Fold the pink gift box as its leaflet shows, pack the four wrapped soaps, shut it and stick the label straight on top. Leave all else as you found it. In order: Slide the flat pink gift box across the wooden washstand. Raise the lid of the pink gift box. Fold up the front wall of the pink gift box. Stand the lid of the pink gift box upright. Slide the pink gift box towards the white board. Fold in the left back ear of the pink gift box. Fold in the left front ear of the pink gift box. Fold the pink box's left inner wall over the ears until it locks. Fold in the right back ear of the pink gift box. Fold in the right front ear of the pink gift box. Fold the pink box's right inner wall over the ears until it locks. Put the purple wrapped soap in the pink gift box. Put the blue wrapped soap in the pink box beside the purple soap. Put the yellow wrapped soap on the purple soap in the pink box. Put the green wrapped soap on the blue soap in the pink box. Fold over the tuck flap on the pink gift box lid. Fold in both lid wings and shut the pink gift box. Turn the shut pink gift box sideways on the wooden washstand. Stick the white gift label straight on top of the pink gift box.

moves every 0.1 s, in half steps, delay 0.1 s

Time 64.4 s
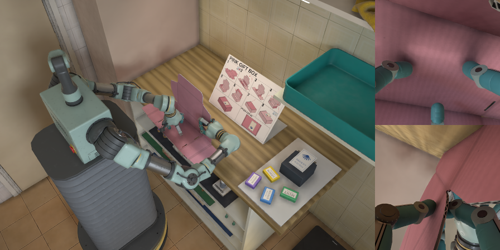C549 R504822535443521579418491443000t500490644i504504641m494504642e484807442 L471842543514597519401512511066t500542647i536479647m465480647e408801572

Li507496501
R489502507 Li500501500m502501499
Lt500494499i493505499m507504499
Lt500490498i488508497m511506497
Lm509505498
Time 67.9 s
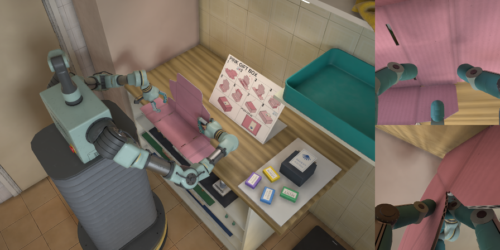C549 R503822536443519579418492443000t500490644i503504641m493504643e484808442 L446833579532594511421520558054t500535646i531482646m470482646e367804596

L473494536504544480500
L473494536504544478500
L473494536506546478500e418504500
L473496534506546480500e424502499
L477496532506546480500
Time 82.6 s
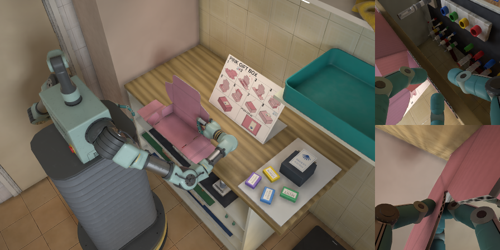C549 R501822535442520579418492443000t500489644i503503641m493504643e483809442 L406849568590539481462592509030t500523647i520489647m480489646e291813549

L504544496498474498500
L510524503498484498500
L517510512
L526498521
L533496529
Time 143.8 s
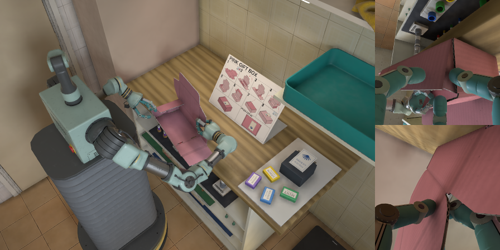C549 R500822534443520580418492443000t500490644i503503641m493504643e482809440 L437829559572565474497540592035t500524646i522487646m475489647e336826569

L468506503494504503500t500508500i508496500m495494499
L473504505483510508500t500516500i512493500m488491499e483480531
L483500510473516513500t500515501m489492500e499470554
L491498513466518517500e510466563
L491498515464520519500e512462563
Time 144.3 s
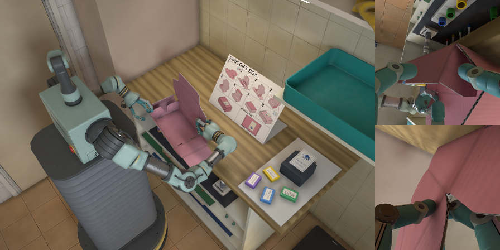C549 R500822534443520580418492443000t500490644i503503641m493504643e482810440 L432830560567565464500549587059t500538646i532481647m467482646e330823572

L491498513462520518500
L489498513462520516500
L489498511462520516500
L489498513464518517500
L491498511464518517500
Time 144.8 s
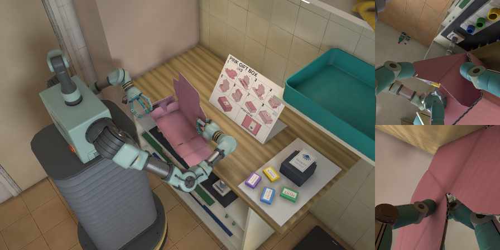C549 R500822534443520580418492443000t500490644i503503641m493504643e482809440 L429830562552559438504571570062t500539647i534481647m466481646e333816584

L491500513464520517500
L491500511462520516500
L491498511466518515500
L493498509471514513500
L495498508479510510500
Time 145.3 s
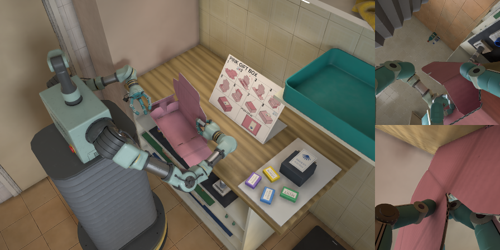C549 R500822534443520580418492443000t500490644i503503641m493504643e482809440 L427829564536545418503587548062t500539647i534481647m467480646e339810592

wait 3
Lm498501500
hold
Lm498502500
L498498500t500504500i503498500m494499500
L488498499t500506500i505497500m491498500
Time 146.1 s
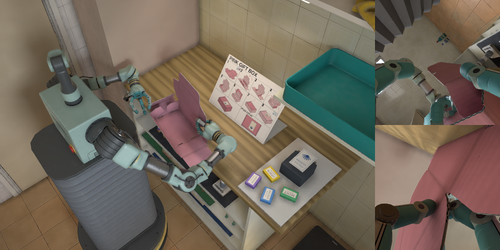C549 R500822534443520580418492443000t500490644i503503641m493504643e482809439 L426829565531540414501591542062t500539647i534480647m467480646e341809593

L476496500502498496500m491497500
L474496502511490489500m492497500
L478496502518482482500m499498500
L487496505524478476500m502500500e441524462
L489496505525476472500m503500500
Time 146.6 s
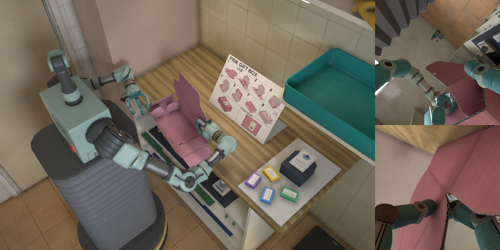C549 R500822534443520580418492443000t500490644i503503641m493504643e482809439 L423829565539543419504588548075t500545647i538478647m458477646e335810592

L493496507527476472500
L493496509527476472500
L493496509527476472500
L495496510525476472500
L499496510525476472500
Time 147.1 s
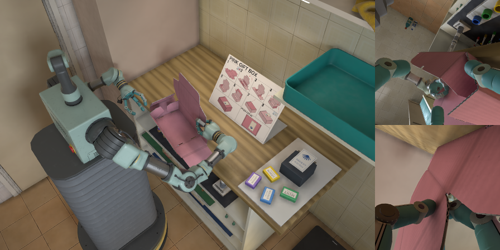C549 R500822534443520580418492443000t500490644i503503641m493504643e482810439 L422829567559547435510576564074t500545647i539478647m460477646e323815581

L507496515522478476500
L526496523516484483500
L545498530
L562504528e567516512
L565510518
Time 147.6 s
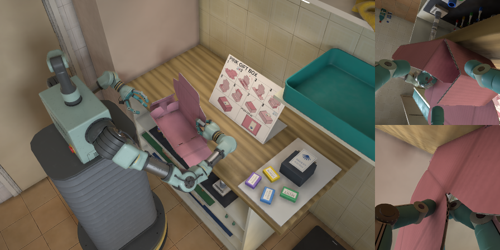C549 R500822534443520580418492443000t500490644i503503641m493504643e482810440 L425828572574545451511564576074t500545647i539478647m460477646e321821572

L553514497502500500500
L534512479504500502500
L517506467506498503500
L509500467506498503500
L509496467508500503500
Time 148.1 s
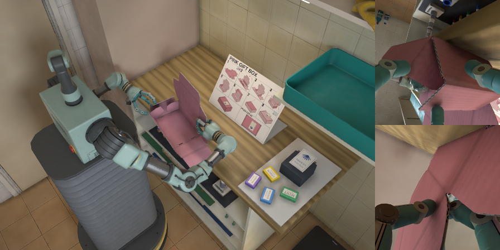C549 R500822534443520580418492443000t500490644i503503641m493504643e482810440 L436831571574547452510563577074t500545647i539478647m460477646e331824572

L511494469510500505500
L513496467511502507500
L513496469513498509500
L516496475511492513500
L520494484510482519500e532504505
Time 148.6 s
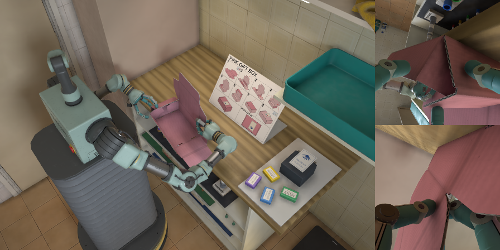C549 R500822534443520580418492443000t500490644i503503641m493504643e482810440 L438831565572554456507557582074t500545647i539478647m460477646e333825571

L521494490508476523500e539502508
L521494490506472525500m501501500e547500511
L523494492505472527500e554494519
L525494492505470531500e566490524
L529494493505470533500
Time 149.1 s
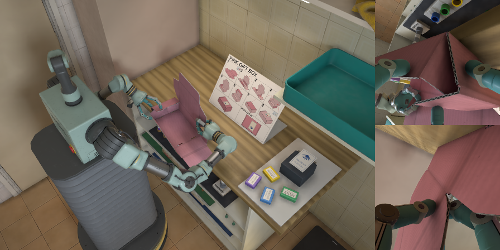C549 R500822534443520580418492443000t500490644i503503641m493504643e482810440 L443830563568568471483552584074t500545647i539478646m461477646e341825573

L529494493505472533500
L525498490509480531500
L519502488511490529500
L515504485513500529500i498498500
L513506485513504531500
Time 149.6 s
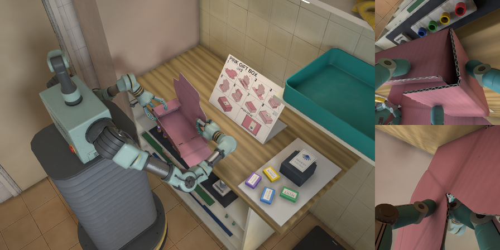C549 R500822534443520580418492443000t500490644i503503641m493504643e482809440 L447830562554583486459540582074t500545647i540478646m461478646e357821580

L513508485513504535500
L511510489510504539500
L509508493505502531500e562462522
Lt500499500m499500501
L500502498
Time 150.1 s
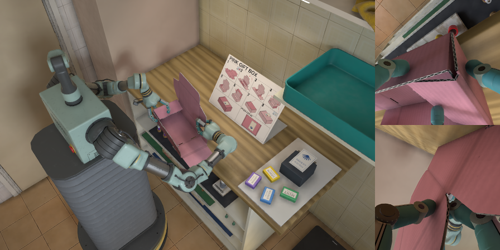C549 R500822534443520580418492443000t500490644i503503641m493504643e482810440 L449832560533594492454524586075t500545647i540477646m461478646e373811588

hold
hold
Rt500513493i489492491m516491489 L504504500497502514500t500499500i498500501
R490518497t500510495i492494494m513493492 L508510503491502527500m501500500
Rt500509496i494495496m511494493 L508512505490502537500m501500499
